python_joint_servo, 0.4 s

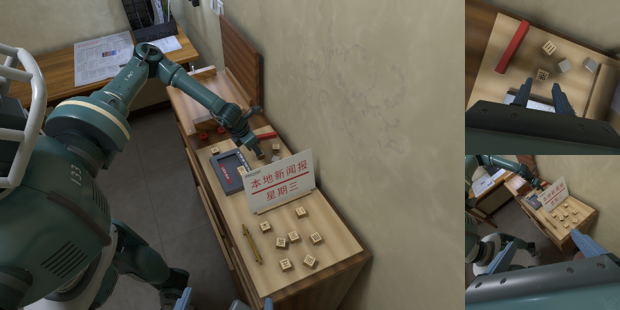R joints 71 42 -41 101 -65 89 -28, 429 -96 1230, -10 76 -64, 99 5 -10, 110. L joints 47 91 -75 109 -123 52 71, 388 511 912, 33 22 -92, 61 -79 3, 40. Torso joints 470. Base. Camera 497 -215 1697, -18 65 -74, 98 17 -8
right.servo_j([1.243, 0.726, -0.710, 1.765, -1.129, 1.556, -0.492])
right.gripper.move(0.110)
left.servo_j([0.818, 1.593, -1.304, 1.904, -2.138, 0.904, 1.240])
left.gripper.move(0.040)
torso.move(0.470)
base.move(0.000, 0.000, 0.000)

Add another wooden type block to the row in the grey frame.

left.servo_j([0.795, 1.605, -1.315, 1.878, -2.133, 0.809, 1.060])
